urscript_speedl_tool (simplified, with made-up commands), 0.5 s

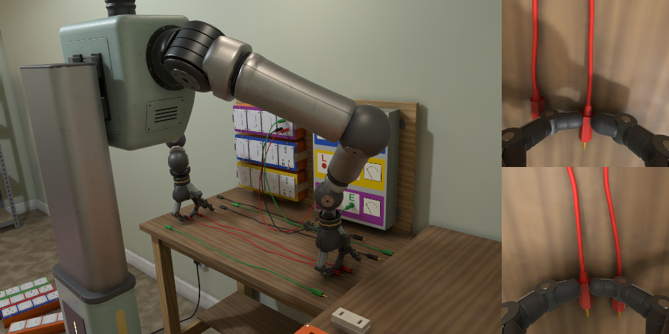R 190 621 1043, 5 100 6, 72 -8 69, 7, tips 0 -13 128, 23 99 132, 0 11 130, -23 95 136. L -273 620 1481, 6 100 6, -72 8 -69, 6, tips 0 14 129, 23 -97 133, 0 -10 131, -23 -97 134. Base. Camera 626, -2 28 96, 100 6 0

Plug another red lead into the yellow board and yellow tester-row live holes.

right: speedl(in_tool([0.018, 0.015, -0.080, -0.01, 0.00, -0.22]), a=5)
right: rq_move(255)
right: set_thumb([0.000, 0.005, -0.001])
right: set_index([0.000, -0.006, 0.004])
right: set_middle([0.000, -0.007, -0.003])
right: set_ring([0.000, -0.007, 0.006])
left: speedl(in_tool([0.055, -0.020, -0.074, 0.00, 0.00, 0.00]), a=5)
left: rq_move(255)
left: set_thumb([0.000, -0.006, -0.003])
left: set_index([0.000, 0.004, 0.004])
left: set_middle([0.000, 0.008, -0.005])
left: set_ring([0.000, 0.004, 0.003])
set_base([0.000, 0.000, 0.000])
